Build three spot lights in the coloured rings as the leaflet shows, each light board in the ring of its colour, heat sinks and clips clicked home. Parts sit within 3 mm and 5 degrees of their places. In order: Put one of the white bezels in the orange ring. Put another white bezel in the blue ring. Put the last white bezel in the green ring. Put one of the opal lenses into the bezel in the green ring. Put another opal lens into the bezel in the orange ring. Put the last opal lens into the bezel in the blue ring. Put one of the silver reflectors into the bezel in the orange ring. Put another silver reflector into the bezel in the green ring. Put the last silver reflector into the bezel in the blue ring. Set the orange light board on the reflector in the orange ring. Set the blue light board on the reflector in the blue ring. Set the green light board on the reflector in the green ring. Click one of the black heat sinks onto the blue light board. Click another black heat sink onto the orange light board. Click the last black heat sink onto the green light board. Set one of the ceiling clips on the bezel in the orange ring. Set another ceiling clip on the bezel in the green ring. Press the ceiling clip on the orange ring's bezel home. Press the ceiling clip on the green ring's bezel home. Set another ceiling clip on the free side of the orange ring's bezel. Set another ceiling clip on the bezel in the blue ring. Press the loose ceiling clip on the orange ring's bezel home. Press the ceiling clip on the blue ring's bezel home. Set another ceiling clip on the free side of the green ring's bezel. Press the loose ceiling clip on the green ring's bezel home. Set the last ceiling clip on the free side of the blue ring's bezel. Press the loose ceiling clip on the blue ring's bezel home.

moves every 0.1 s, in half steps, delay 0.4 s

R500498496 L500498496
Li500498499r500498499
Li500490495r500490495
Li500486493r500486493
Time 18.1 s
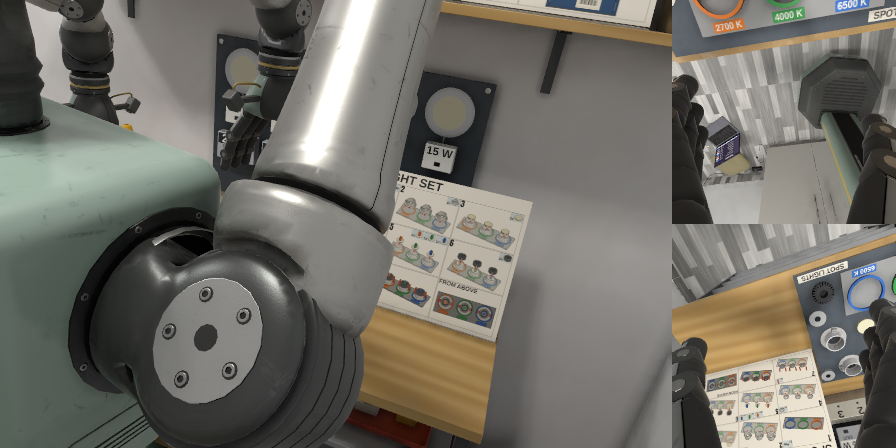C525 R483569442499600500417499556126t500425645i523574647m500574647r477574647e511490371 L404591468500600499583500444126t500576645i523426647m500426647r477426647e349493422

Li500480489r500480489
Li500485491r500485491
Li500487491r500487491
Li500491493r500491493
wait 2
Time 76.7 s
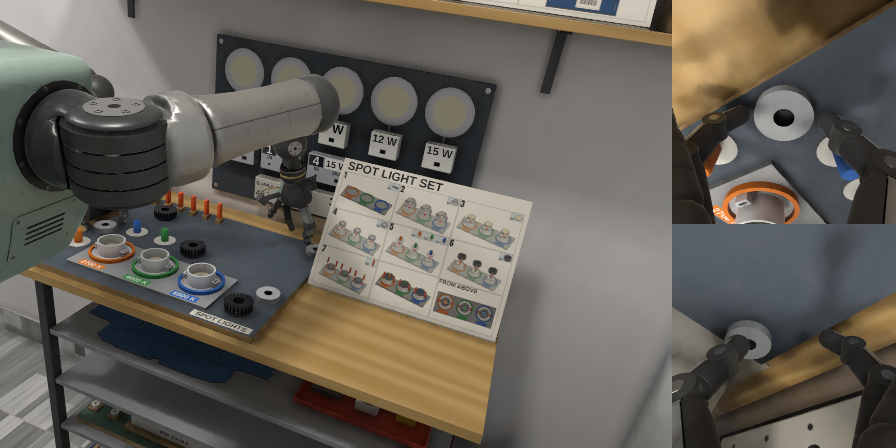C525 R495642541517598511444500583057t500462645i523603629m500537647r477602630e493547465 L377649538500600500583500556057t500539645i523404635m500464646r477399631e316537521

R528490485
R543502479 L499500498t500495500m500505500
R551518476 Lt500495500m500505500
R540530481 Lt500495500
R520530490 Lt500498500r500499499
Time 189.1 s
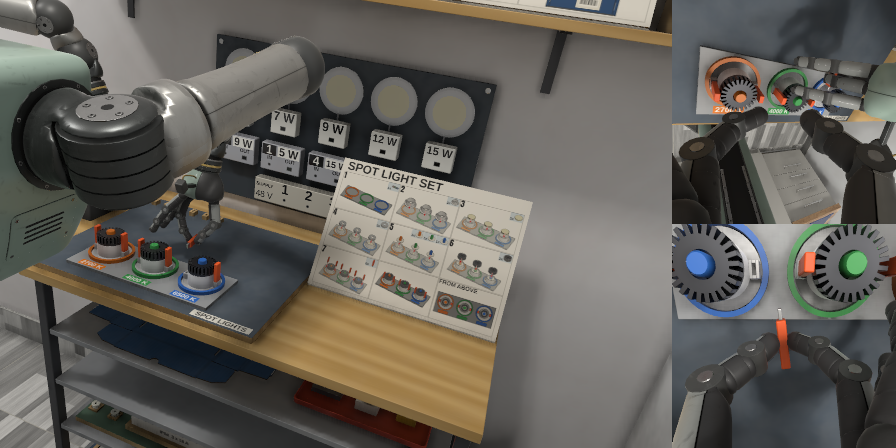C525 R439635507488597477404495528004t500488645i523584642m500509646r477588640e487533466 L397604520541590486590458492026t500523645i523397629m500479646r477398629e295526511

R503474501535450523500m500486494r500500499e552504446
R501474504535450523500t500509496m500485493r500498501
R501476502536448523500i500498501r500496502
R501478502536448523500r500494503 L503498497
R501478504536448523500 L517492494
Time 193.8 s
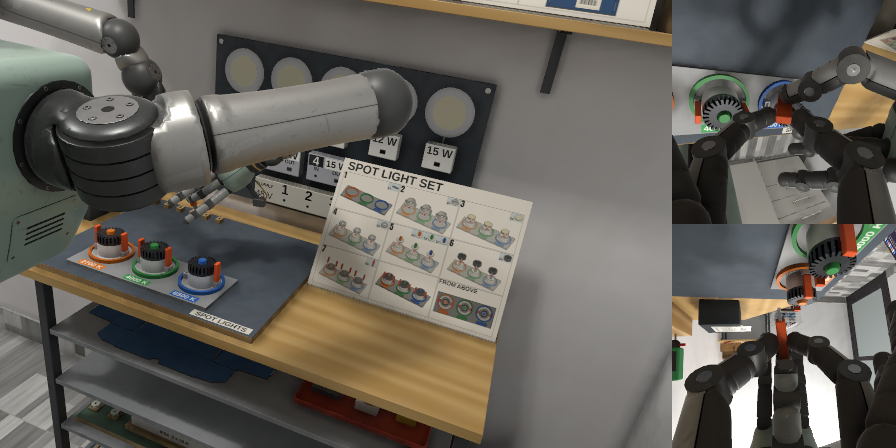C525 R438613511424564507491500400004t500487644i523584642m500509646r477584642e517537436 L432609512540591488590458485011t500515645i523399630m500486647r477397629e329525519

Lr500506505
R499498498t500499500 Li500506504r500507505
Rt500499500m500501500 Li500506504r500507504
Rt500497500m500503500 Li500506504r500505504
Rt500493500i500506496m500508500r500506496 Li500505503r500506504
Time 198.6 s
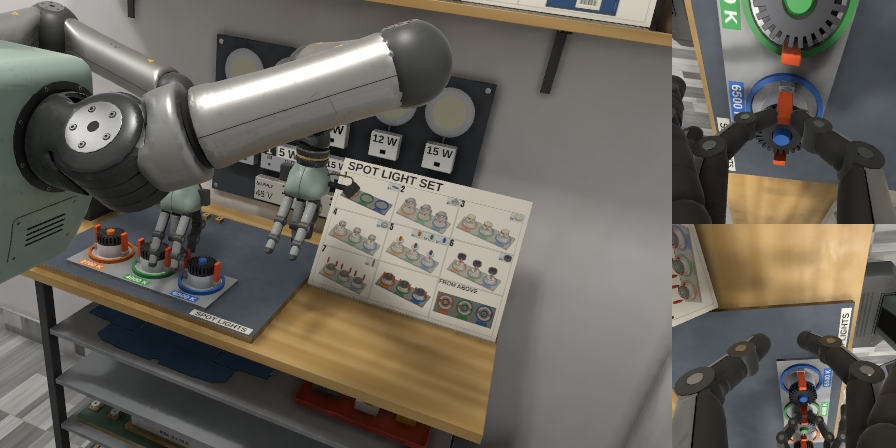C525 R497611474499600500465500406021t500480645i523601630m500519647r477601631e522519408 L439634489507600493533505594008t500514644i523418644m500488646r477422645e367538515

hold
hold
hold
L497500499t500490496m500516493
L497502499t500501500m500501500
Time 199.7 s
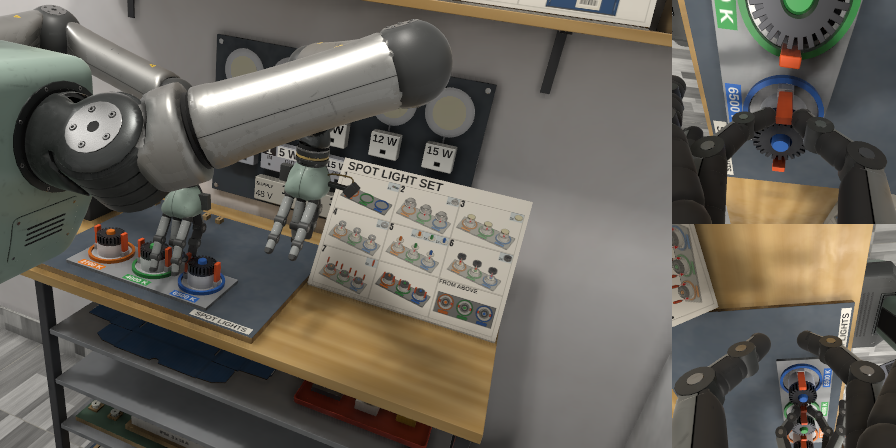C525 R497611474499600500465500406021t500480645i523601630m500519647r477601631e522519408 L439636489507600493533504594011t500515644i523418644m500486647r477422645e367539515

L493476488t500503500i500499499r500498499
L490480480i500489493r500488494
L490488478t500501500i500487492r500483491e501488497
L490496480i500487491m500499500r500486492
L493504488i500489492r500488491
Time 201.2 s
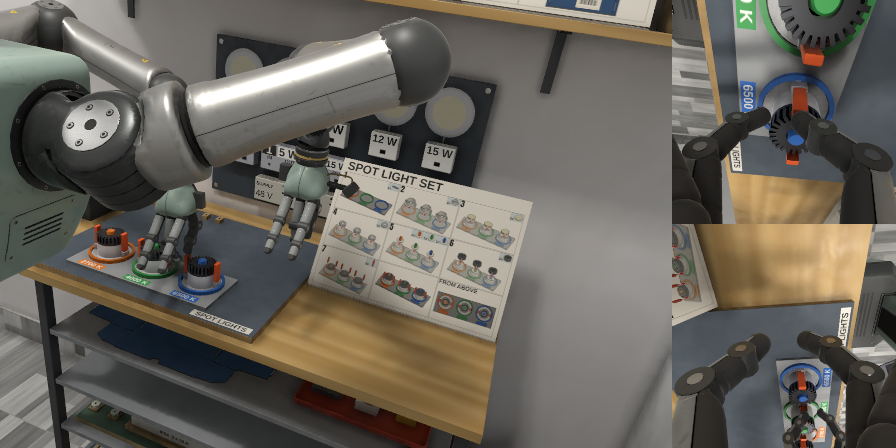C525 R497611474499600500465500406021t500480645i523601630m500519647r477601631e522519409 L437634486508600495532502595016t500515641i523399631m500481646r477398630e367537515

Lt500502501
L495496498t500497498
Lt500495498
L497496499t500496498
L497490499
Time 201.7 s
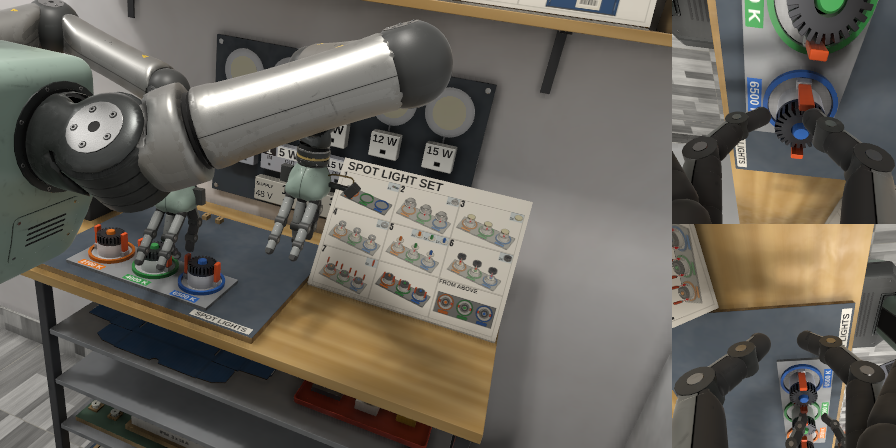C525 R497611474499600500465500406021t500480645i523601630m500519647r477601631e522519408 L437631484507600494533504594026t500525647i523397629m500481646r477398630e367536515

L496480500
L485470506
L471462513
L451460523503500501500e456448502
L435462531e439444504
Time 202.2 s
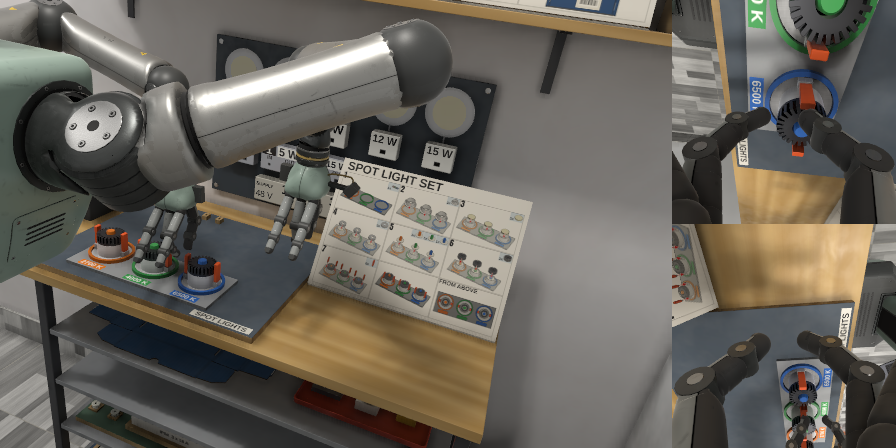C525 R497611474499600500465500406021t500480645i523601630m500519647r477601631e522519408 L437630484507600493533505594022t500521645i523397629m500481646r477398630e367536515

L422462536501502502500e424458508
L413466542501502502500
L412470544
L408474546503500503500
L408478544e414474492
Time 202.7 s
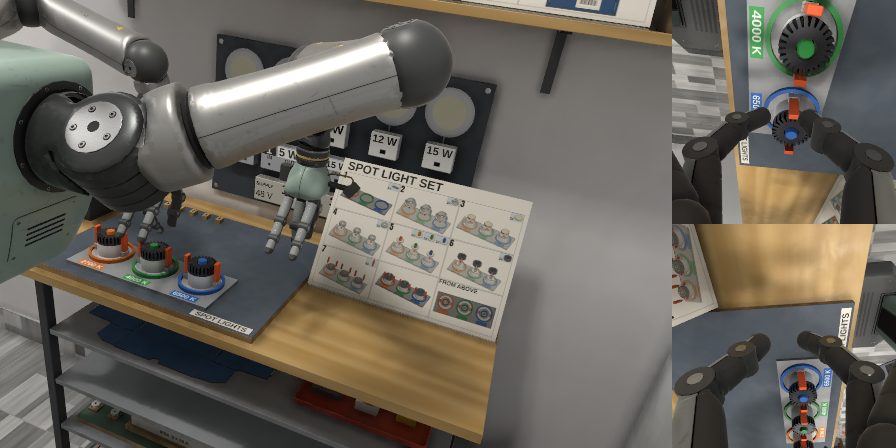C525 R497611474499600500465500406021t500480645i523601630m500519647r477601631e522519408 L427621489506600494533503594022t500521645i523397629m500481646r477398630e356526516

L410480545501502504500e414464483
L408482546e414476482
L406484546503500503500
L406486546
L406486546503500503500e422486470
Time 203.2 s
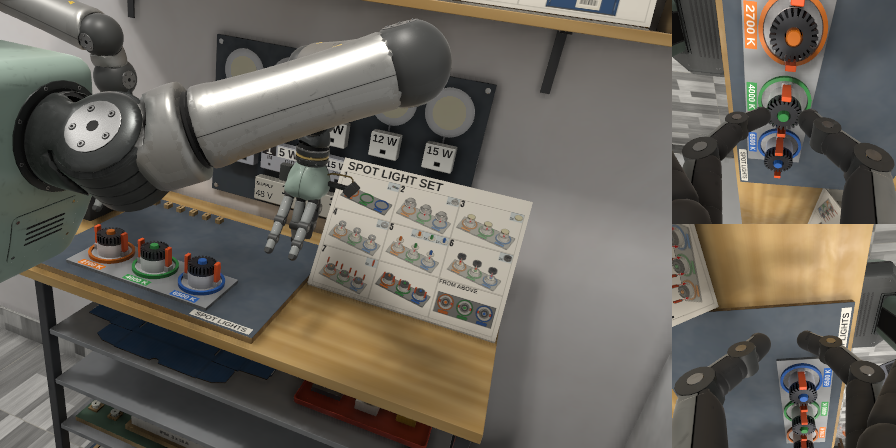C525 R497611474499600500465500406021t500480645i523601630m500519647r477601631e522519408 L403613502505600496534502594022t500521645i523397629m500481646r477398630e330519517

L408490544e429484465
L409490543503502503500e428500470
L408494546e432514473
L410498545503500503500
L418504542
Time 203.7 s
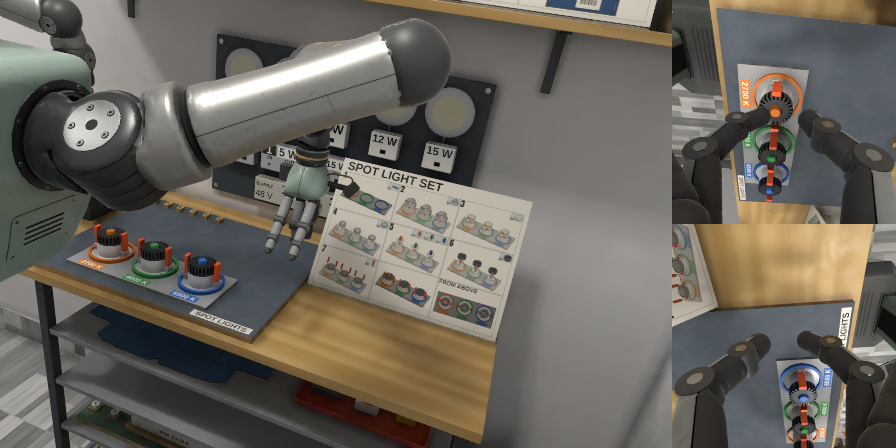C525 R497611474499600500465500406021t500480645i523601630m500519647r477601631e522519408 L378609515503600498534501594022t500521645i523397629m500481646r477398630e305515510

L431508533
L457514521501500504500
L478518510
L493512503
hold
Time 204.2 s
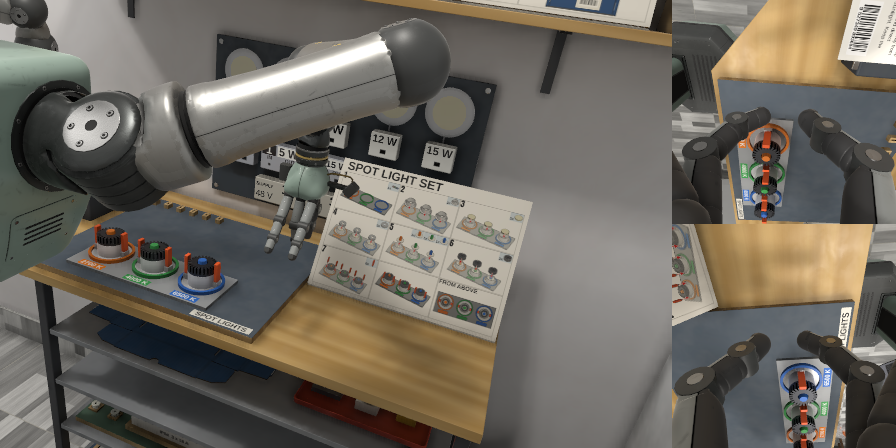C525 R497611474499600500465500406021t500480645i523601630m500519647r477601631e522519408 L354608527501600499535500594022t500521645i523397629m500481646r477398630e286519502

hold
hold
L499500498
L499500498
hold
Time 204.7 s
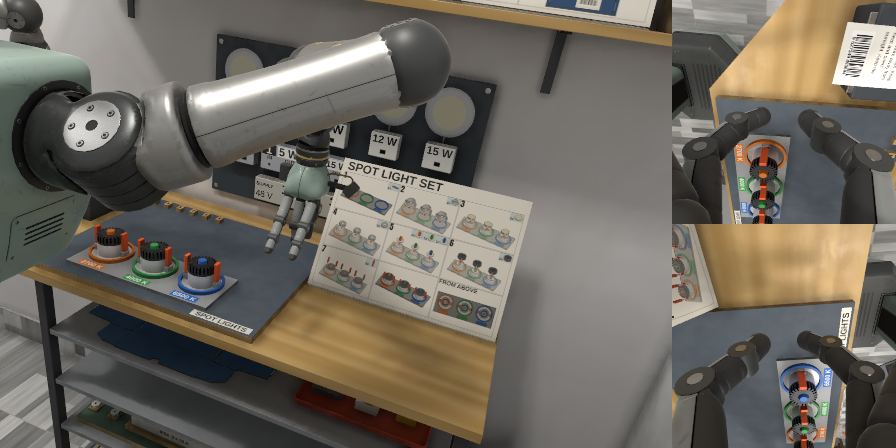C525 R497611474499600500465500406021t500480645i523601630m500519647r477601631e522519408 L347612531500600500535500594022t500521645i523397629m500481646r477398630e283522501

L501500497
hold
hold
hold
hold
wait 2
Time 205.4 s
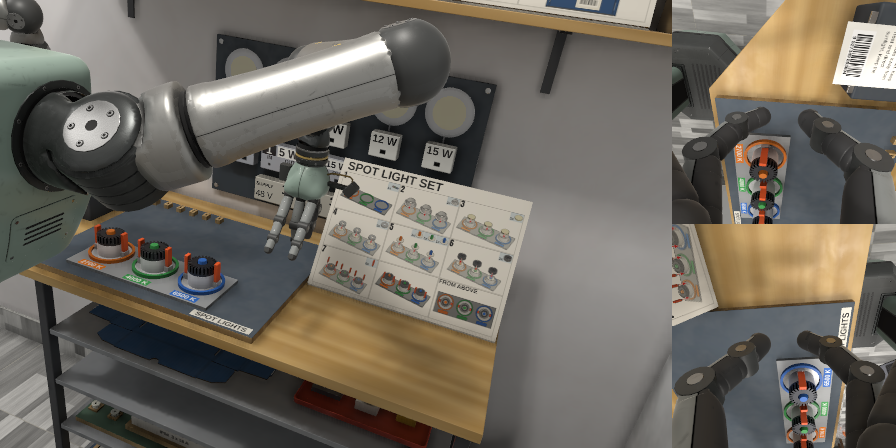C525 R497611474499600500465500406021t500480645i523601630m500519647r477601631e522519408 L348612531500600500535500594022t500521645i523397629m500481646r477398630e283522501

hold
hold
hold
hold
hold
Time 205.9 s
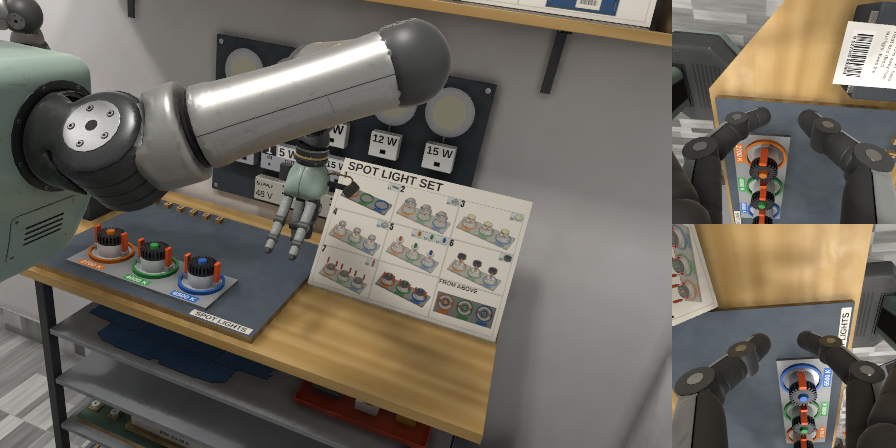C525 R497611474499600500465500406021t500480645i523601630m500519647r477601631e522519408 L348612531500600500535500594022t500521645i523397629m500481646r477398630e283522501

hold
hold
hold
hold
hold
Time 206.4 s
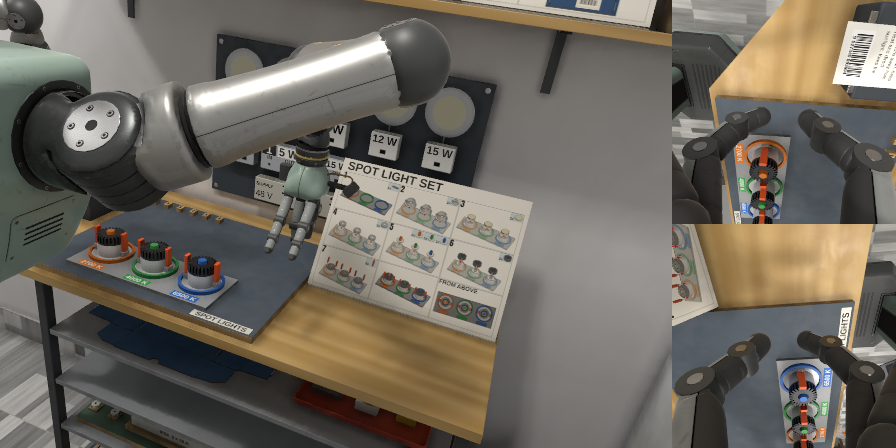C525 R497611474499600500465500406021t500480645i523601630m500519647r477601631e522519408 L348612531500600500535500594022t500521645i523397629m500481646r477398630e283522501

done
